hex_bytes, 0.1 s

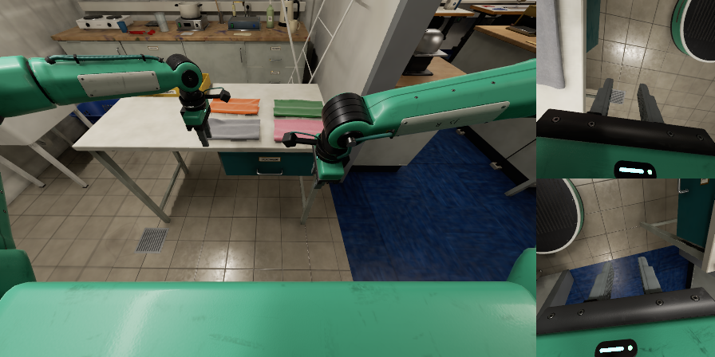R 134 387 306, 1 98 18, 0 -18 98, 36. L -211 399 486, 0 100 0, -1 0 -100, 36. Base. Head 0 52. Camera 1386, 0 79 62, 100 0 0

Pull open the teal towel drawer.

82783D8657C7800800B4D8018047FD800800800ABD800800800800800
